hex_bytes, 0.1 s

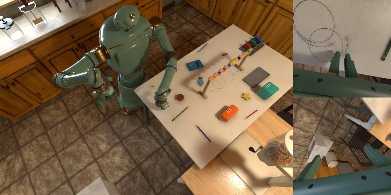R -251 843 395, 27 87 -40, 94 -33 -8, 110. L 41 1118 508, 0 100 0, 59 0 -81, 13. Base. Camera 1153, -5 88 47, 100 6 0

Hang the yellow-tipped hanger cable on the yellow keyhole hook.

8008008008008008000008188178218028027E0E1B800800800
